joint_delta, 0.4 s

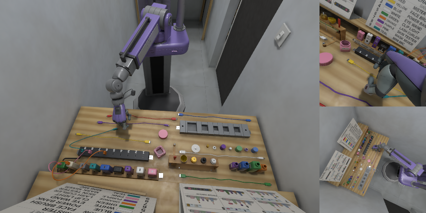R joints 30 79 39 30 -50 -29, 616 -207 106, 4 23 -97, 99 -17 0, 12, tips 17 26 104, 17 70 105, 7 36 86, -9 31 78, -18 32 70. Torso joints 692. Base. Camera 1036 -56 891, -55 3 -83, 9 100 -2

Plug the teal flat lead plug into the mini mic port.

R500499500501500500499t500499500i500500500m500500500r500500500l501500500 B478424500
